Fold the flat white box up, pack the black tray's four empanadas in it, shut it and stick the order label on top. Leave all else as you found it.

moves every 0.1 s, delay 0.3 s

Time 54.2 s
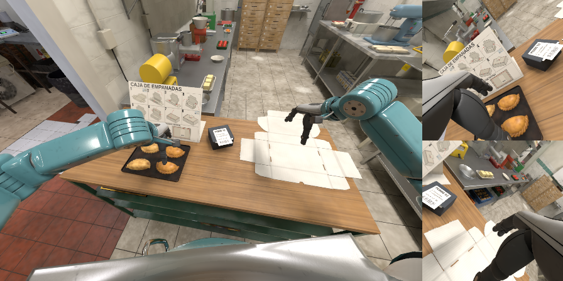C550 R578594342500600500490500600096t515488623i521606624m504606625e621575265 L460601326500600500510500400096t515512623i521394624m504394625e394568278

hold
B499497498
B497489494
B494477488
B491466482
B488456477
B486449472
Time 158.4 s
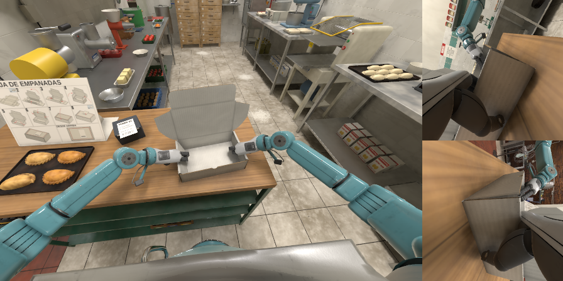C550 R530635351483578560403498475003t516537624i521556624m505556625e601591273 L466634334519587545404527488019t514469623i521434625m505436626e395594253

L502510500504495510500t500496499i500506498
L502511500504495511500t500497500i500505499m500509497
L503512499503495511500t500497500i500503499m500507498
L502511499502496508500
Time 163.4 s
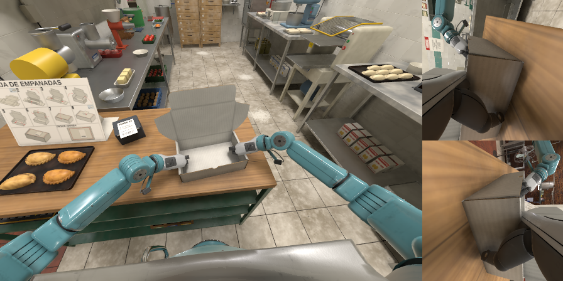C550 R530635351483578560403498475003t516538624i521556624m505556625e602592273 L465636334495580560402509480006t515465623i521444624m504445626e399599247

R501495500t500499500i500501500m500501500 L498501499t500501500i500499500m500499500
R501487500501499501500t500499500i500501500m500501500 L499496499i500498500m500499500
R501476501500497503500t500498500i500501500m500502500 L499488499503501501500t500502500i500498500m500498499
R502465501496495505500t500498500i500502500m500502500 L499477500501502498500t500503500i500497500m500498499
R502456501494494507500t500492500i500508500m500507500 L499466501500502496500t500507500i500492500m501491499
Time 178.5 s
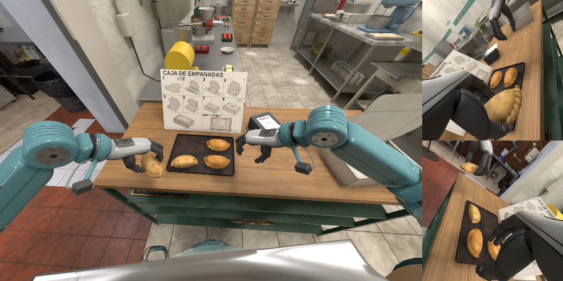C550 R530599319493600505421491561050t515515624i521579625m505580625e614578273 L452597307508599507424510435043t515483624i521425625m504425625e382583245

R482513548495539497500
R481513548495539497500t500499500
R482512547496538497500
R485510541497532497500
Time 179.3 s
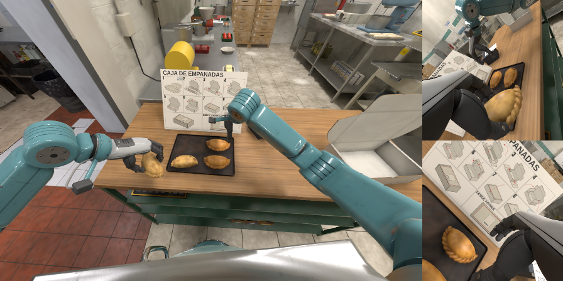C550 R516609355499600493509507599073t515503624i521590626m505591625e572585295 L452598307508599507424510436043t515483624i521425625m504425625e382583245

hold
hold
Lt502492499m500503499
R501501501
hold
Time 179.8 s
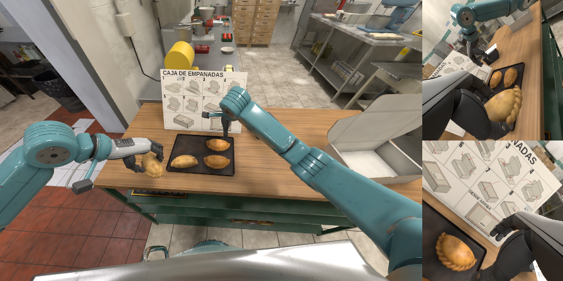C550 R516609356499600493514507599073t515503624i521590626m505591625e570585296 L452598307508599507424510436043t515483624i521425625m504425625e382583245

R501500501
hold
hold
R494511501
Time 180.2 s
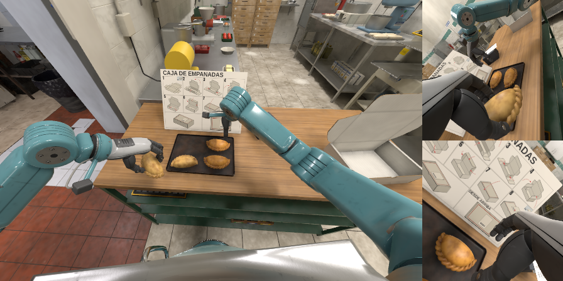C550 R516609357499600493514507599073t515503624i521590626m505591625e570585296 L452598307508599507424510436043t516483624i521425625m504426625e382583245

R487523502
R483533502
R482535502 Lt499492499
R488534501
R495529501
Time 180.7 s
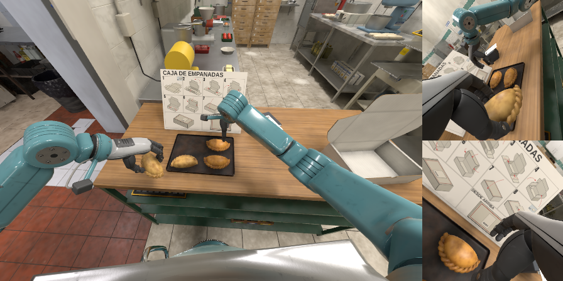C550 R513616357499600493514507599073t515503624i521590626m505591625e566587294 L452598307508599507424510436043t516483624i521425625m504426625e382583245

R499523500
R500519500
R500516500e501502498
R500514500
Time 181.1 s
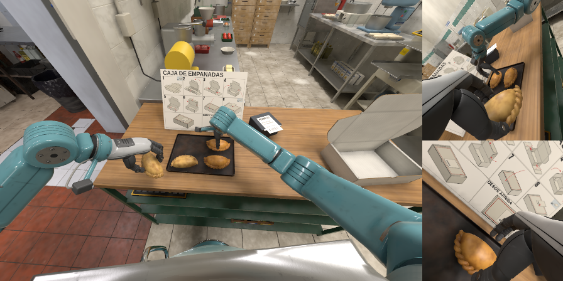C550 R509629358499600493514507599073t515503624i521590626m505591625e563591292 L452598307508599507424510436043t515483624i521426625m504425625e382583245

R500508500
hold
hold
hold
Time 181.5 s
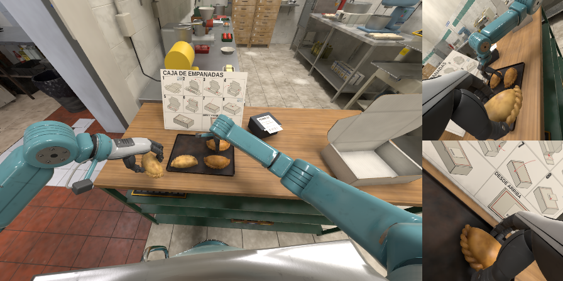C550 R509635358499600494514507599072t515503624i521590626m504590625e563591291 L452598307508599507424510436043t515483624i521426625m504425625e382583245

Rt500506500i500495500m500494501
Rt500512500i500489500m500489501
Rt500512500i500489500m500488500
Rt500511500i500489500m500488500
Rt500510500i501500500m500488500
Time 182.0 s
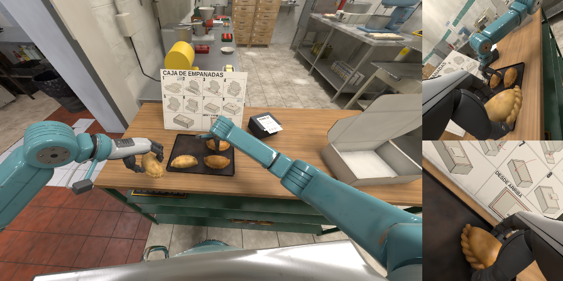C550 R508635358499600494514506599064t515507624i521586626m504587625e563591291 L452598307508599507424510436043t515483624i521426625m504426625e382583245

Rt500501500i500499500m499500500
Rt500505499i500497499m500500499
Rt501507499i500495499m500499499
hold
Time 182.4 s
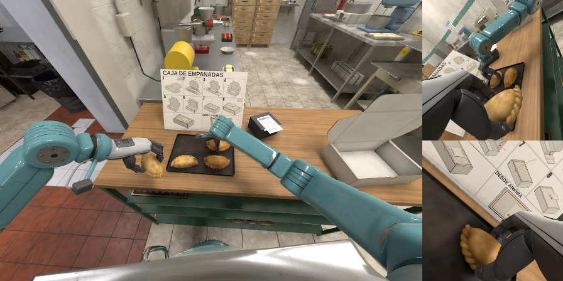C550 R508635358499600494514506599051t515513625i521581626m504579626e563591291 L452598307508599507424510436043t515483624i521426625m504426625e382583245

Rt500508500i500494500m500496500
hold
Rt500508499i499494500m500495499
Rt500509499i500494499
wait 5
Rt500508499i499494500m500496500
hold
hold
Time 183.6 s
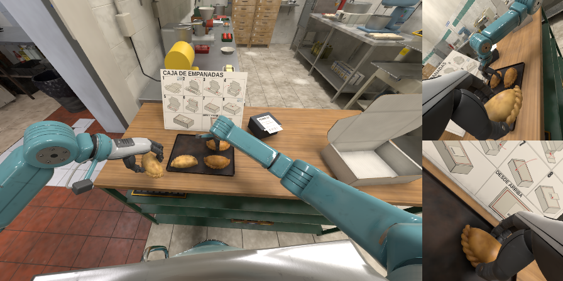C550 R508636358499600494514506599045t515517624i521577625m504577625e563592291 L452598307508599507424510436043t515483624i521426625m504426625e382583245

R501500500
hold
R500499500
R500498500
Rt500509499i500494499m500496499
R500497500
R500497500
hold
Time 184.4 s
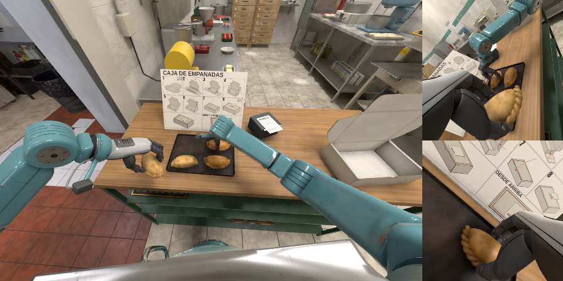C550 R509635358499600493514507599044t515517624i521576625m504576625e563591291 L452598307508599507424510436043t515483624i521426625m504426625e382583245

R500498500
R500498500
R500498500
R500497500
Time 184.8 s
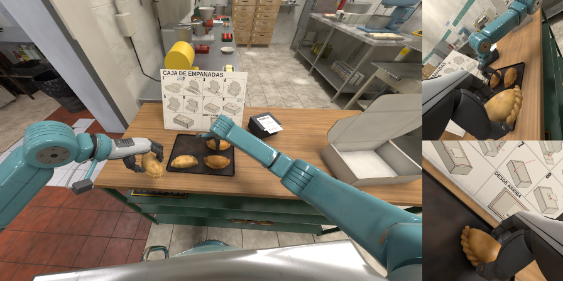C550 R509635358499600493514507599043t515517624i521575625m504575625e563591291 L452598307508599507424510436043t515483624i521426625m504426625e382583245

hold
R500497500
R500495500
R500490500 Lt501492499i501505500
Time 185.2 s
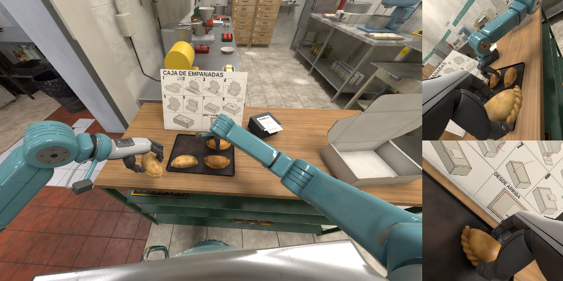C550 R509634358499600493514507599043t515517624i521575625m504575625e563591291 L452598307508599507424510436043t515483624i521426625m504426625e382583245

R500484500
R500476500
R499467500
R501463498
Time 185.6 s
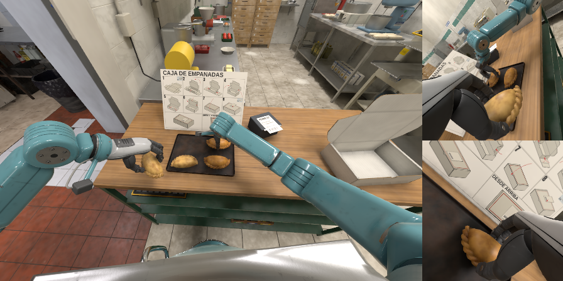C550 R509631358499600493514507599043t515517624i521575625m504575625e564590292 L452598307508599507424510436043t515483624i521426625m504425625e382583245

R503462495
R508467486500492500500e517493504
R514473475502479501500e537499495
R520481465504469502500e552504485
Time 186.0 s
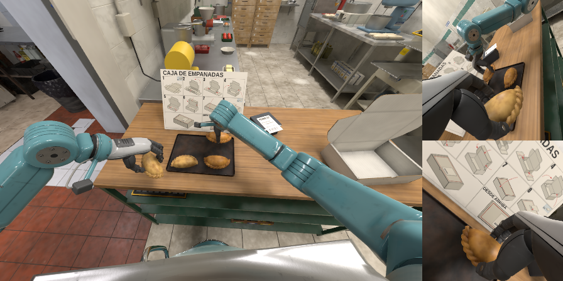C550 R509617357499600494513507599042t515518624i521575625m504575625e564586295 L452598307508599507424510436042t515483624i522426626m504426625e382583245

R523486458505465503500e559504478
R524488454505463502500
R524488453504463502500
R525488453504464502500
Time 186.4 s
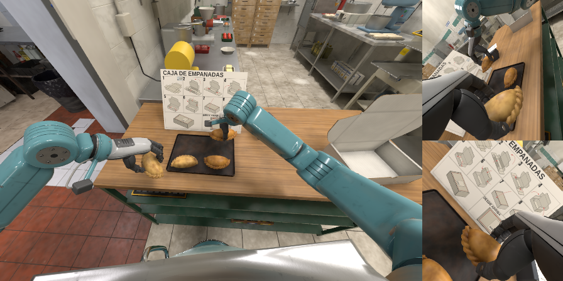C550 R515606346498600498481502598042t515518624i521575625m504575625e583587290 L452598307508599507424511436042t515483624i522426626m504426625e382583245

R525488454504464503500
R523489459503467503500
R518491467503474502500
R511494479502483501500t499509499
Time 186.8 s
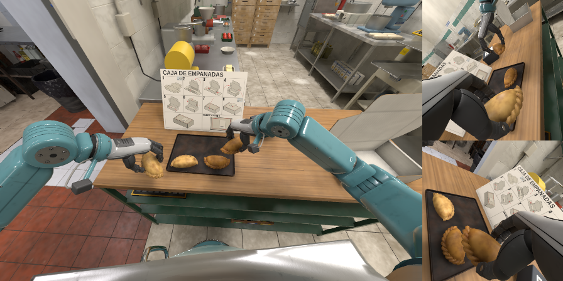C550 R526601327495600504434494575042t515518624i521575625m504575625e608582277 L452597307508599507424511436042t515483624i522426626m504426625e382583245

R505498491
Lt502492499i499505499
R500500500
hold
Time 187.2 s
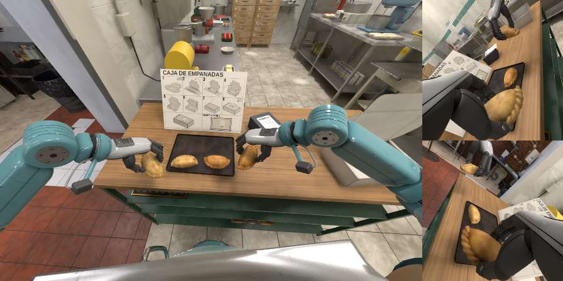C550 R532597315491599506414489549042t514518624i521575625m504575625e618575270 L452597307508599507424510436042t515483624i522426626m504426625e382583245

B500498500
B499494500
B498488500
B496481499
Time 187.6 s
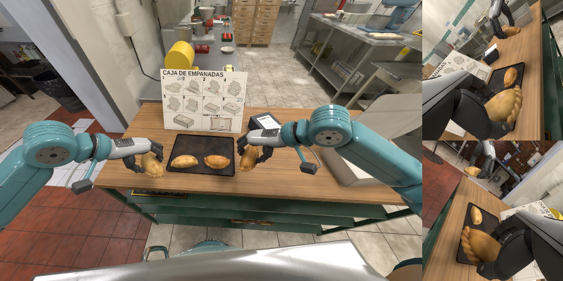C550 R532597315491599505414490549042t514518624i521575625m504575625e618575270 L452597307508599507424510436042t516483624i521426625m504426625e383583245

B495474499
B495468499
B494463499
B492458499
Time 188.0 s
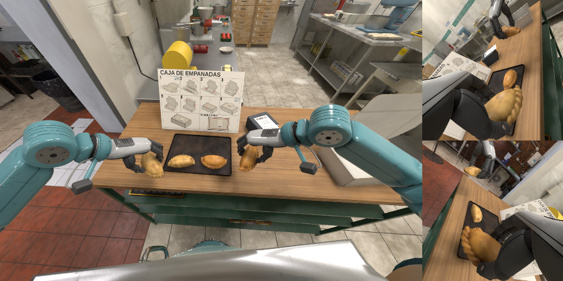C550 R532597315491599505414490550042t514518624i521575625m504575625e620575269 L452598307508599507424511436042t516483624i521426625m504426625e384583245

B491453499
Lt500492499m500502500 B491448499
Rt501508499i500496500 B490444499
B490440499
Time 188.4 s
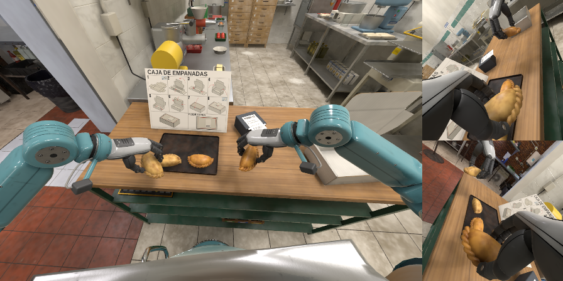C550 R532597315491599505414490550042t514518624i521575625m504575625e621575269 L452598307508599507424511436042t516483624i521426625m504426625e385583245

B489437498
B488434498
B488432498
B488430499
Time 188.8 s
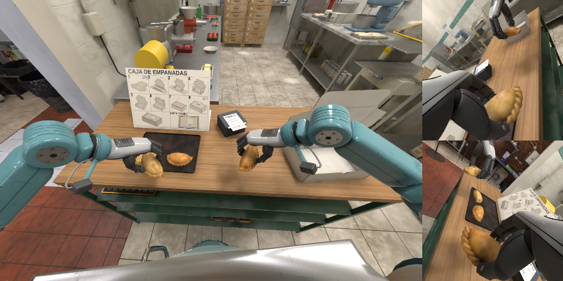C550 R532597315491599505414490550042t514518624i521575625m504575625e622575269 L452598307508599507424511436043t516483624i521426625m504426625e386583245

B488429499
B487429498
B487429498
B487430498
